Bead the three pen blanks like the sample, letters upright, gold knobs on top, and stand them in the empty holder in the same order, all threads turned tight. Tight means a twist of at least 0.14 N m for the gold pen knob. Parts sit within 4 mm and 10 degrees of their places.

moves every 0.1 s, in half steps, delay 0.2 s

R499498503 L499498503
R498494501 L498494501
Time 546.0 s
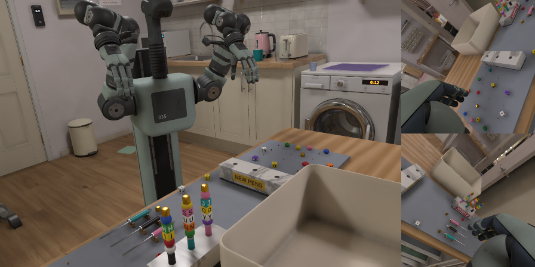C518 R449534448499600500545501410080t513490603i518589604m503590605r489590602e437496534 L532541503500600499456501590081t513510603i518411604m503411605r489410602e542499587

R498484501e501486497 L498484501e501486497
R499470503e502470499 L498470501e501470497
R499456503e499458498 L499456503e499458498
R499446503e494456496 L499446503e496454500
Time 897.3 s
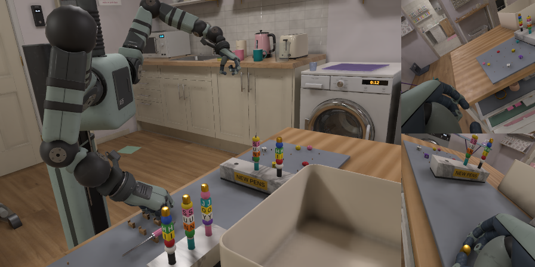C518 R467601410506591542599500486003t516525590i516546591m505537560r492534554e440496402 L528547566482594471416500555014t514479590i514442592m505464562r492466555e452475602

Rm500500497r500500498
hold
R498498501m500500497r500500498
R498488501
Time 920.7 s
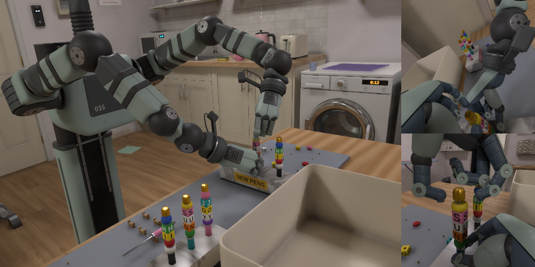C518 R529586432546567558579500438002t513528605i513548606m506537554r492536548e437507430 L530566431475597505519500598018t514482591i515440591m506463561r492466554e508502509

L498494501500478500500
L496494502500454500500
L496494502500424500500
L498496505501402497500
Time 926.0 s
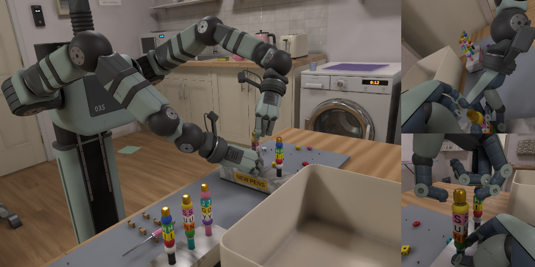C518 R529586432546567558579500438002t513527604i514548606m506537557r492535550e437507430 L529566430475597504518500598017t514481591i514440591m505463562r492466555e508502509

Rt502506499 L498494505499404498500
L498496505501392497500
L498498505501390497500
L497500504501390497500e433468461
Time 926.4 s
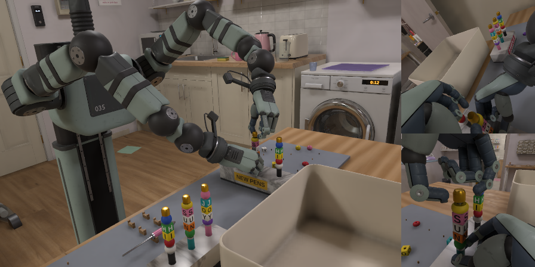C518 R529586432546567558579500438002t513527604i514548606m506537557r492535550e437507430 L530565430475596492468500595017t514481591i514440591m505463562r492466555e500488512

L497500504501390497500
L496500502501392497500
L496500500499394498500t500499500i500502500
L494502501500410500500i500501500
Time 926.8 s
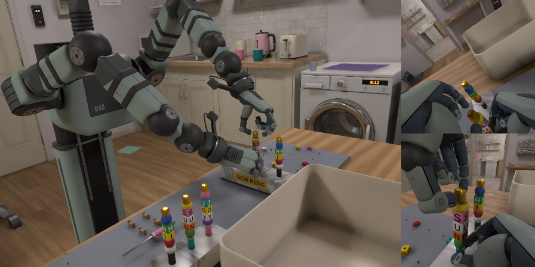C518 R529586432546567558579500438002t514528605i514548606m506537557r492535550e437507430 L530565431489597477409500542017t514481591i514440591m505463562r492466555e485479506

L494504501500434500500t500496499i500504499m501500499r500500499
L496504500500466500500t500498500i500502500m501500500r500500501
Lt500498499i500503499r500500499
L498500501502498499500t500501500i500500501r500500501
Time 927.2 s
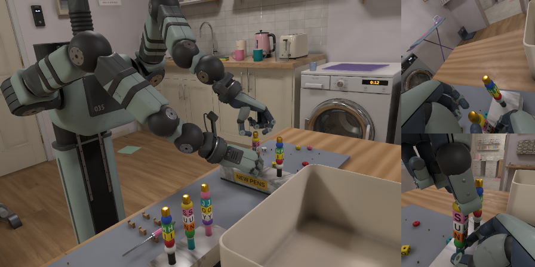C518 R529586431546567558579500438002t514528605i514548606m506537557r492535550e437507430 L530566431505596474402500479015t514480591i514442591m505463562r492466555e475485492

L496500502t501500500i500502500
L496500502500500500500t501496499i501505499m500500498r500500498
Lt500500501i500499500m499500500r500499500
Rt499505498 Lr500500501
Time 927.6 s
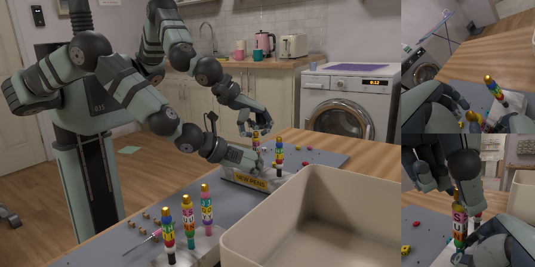C518 R529586432546567558579500438002t514528605i514548606m506537557r492535550e437507430 L530566431507597475403501474012t514478590i514444591m506463562r492466556e474486490

Lt500500501i500501501r500500501
L500498500t500496500i500504501
L499498498
Lt500495500i500505500
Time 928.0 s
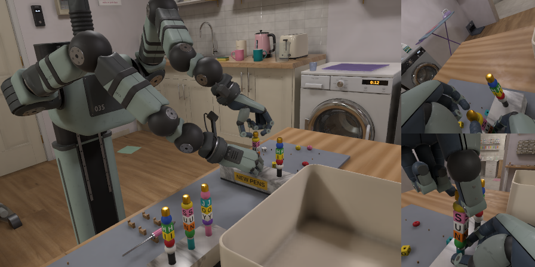C518 R529586432546567558579500438002t513528604i514548606m506537557r492535550e437507430 L530566431507597475403500474012t514478591i515444591m505463562r492466556e474486490

L498498501500504500500i501506500
L498498501500522500500
L499498503500542500500t500504499i501506499
L501496502500564500500t500500498i500503498
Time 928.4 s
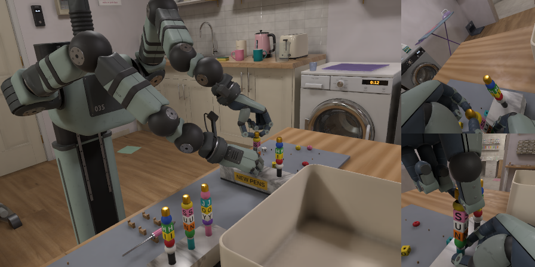C518 R529586432546567558579500438002t513528604i514548606m506537557r492535550e437507430 L530566431507597475403500475004t514473591i515450592m505463562r492466555e474486490

L503498501500582500500t501495497i501505496m500500498r500500498
L500498500499588503500t501491496i501506496m500500497
L499498498499590503500t501495498i501503498r500500497
L498496496498588501500m500500497
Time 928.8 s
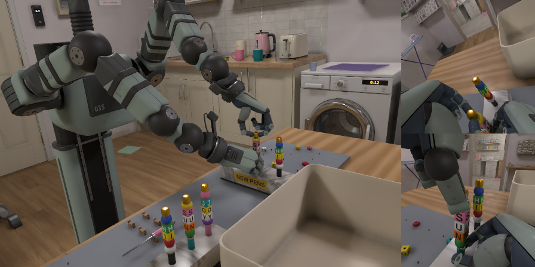C518 R529586432546567558579500438002t513528604i514548606m506537557r492535550e437507430 L530566431496597475402501519003t514474590i515453591m505463562r492466555e480481500

L496496497498588501500t500498499i500502499r500500498
L494496496498590501500m500500497r500500498
L496496495498592501500r500500498
L496498495500590500500t500496499i501505498m500500497r500500498
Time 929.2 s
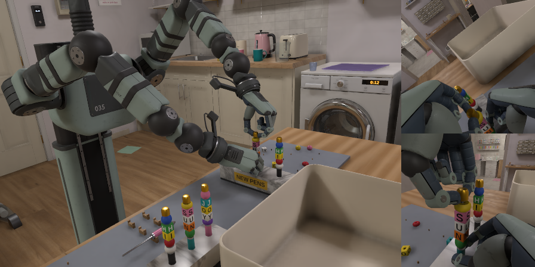C518 R529586432546567558579500438002t513528604i514548606m506537557r492535550e437507430 L530566431481597483433500574002t515473590i516452591m505463558r492466552e494482511

L494498496500586500500
L493498499498574501500m500500498r500499498
L494498501498556501500i500503499
L496500502500532500500t500499499i500501499m500500501r500500501
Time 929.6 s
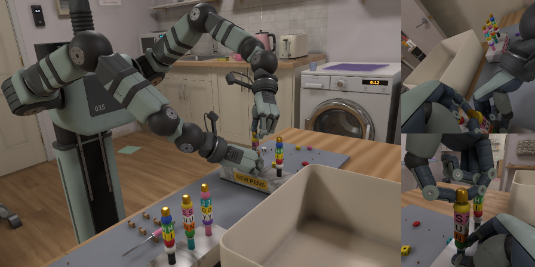C518 R529586432546567558579500438002t513528604i514548606m506537557r492535550e437507430 L530566430475597498493500600003t515473590i516453592m505463555r492466550e504494511

Lt500501500i500499500r500501501
hold
Lt500501500i500499500
L496498500t500502500i500499500
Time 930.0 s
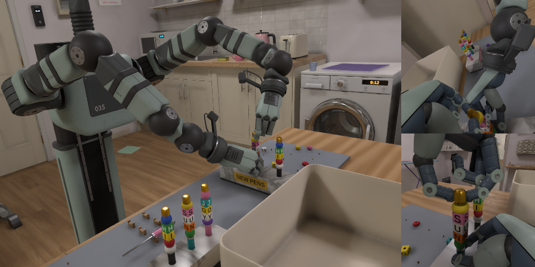C518 R529586432546567558579500438002t513527604i514548606m506537557r492535550e437507430 L530566430475597505520500598003t515474590i515452592m505463555r492466550e508502508

Lt500504500i500497500
Lt500507501i499491499m500500502r500500502
Lt499508501i498490499m500500504r500500504
Lt500504500i499492500m500500505r500500504
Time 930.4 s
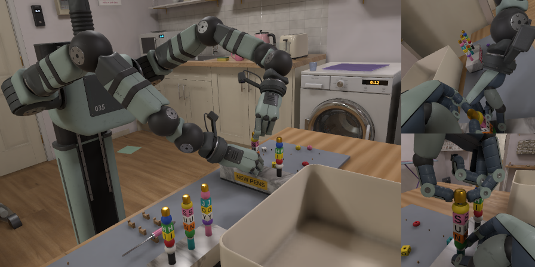C518 R529586432546567558579500438002t513528604i514548606m506537557r492535550e437507430 L530566430475597505519500598006t515476590i515451592m505463555r492466550e508502508

Rt502505499 Lt499500499m500500504r500500503
Lm500500503r500500502
Lt500499500
Lr500500501
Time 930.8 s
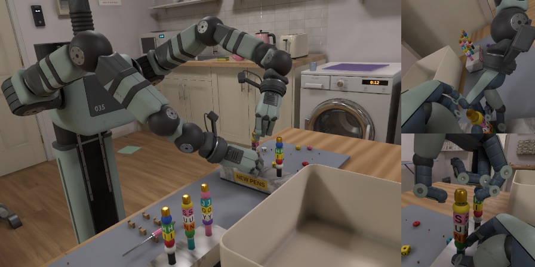C518 R529586432546567558579500438002t513528604i514548606m506537557r492535550e437507430 L529566430475597505519500598018t514482591i514441592m505463560r492466554e508502508

L496496502500496500500m500500501
L496494502500478500500
L498494501500454500500
L497494504500424500500
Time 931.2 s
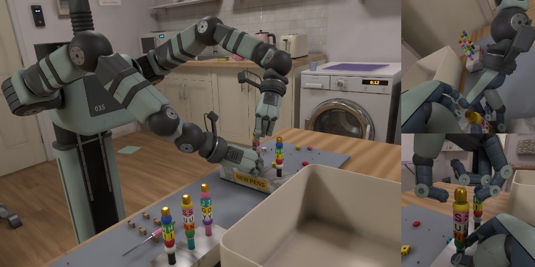C518 R529586432546567558579500438002t514527604i514548606m506537557r492535550e437507430 L529566430475597505518500598017t514481591i514441592m505463562r492466555e508502509

L498496505502402499500
L498496505501392497500
L498498505501392497500
L497498504501392497500
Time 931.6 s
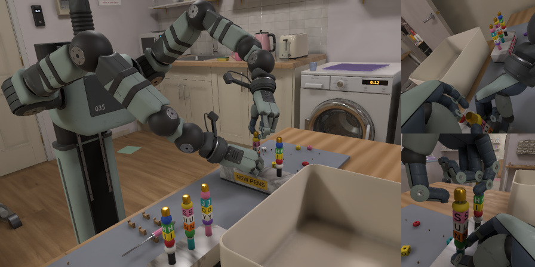C518 R529586432546567558579500438002t514527604i514548606m506537557r492535550e437507430 L530565430475596492467500595017t514481591i514441592m505463562r492466555e500488512

L497498504501390497500
L496500502501390497500
L494500501501394497500t500498500i500502500
L494504501502412499500i500502499
